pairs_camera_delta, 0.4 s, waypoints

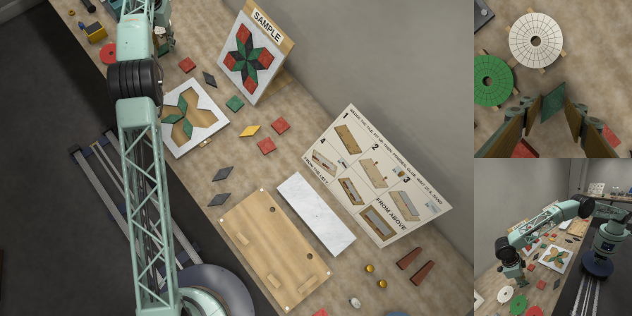R -305 -469 1475, 1 33 94, 99 15 -6, 50. Base. Camera 1272, -1 -33 -94

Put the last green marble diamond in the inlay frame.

position x=+0 y=+0 z=+0 grip=-22 | base forward=+0 left=+0 turn_left=+0.0
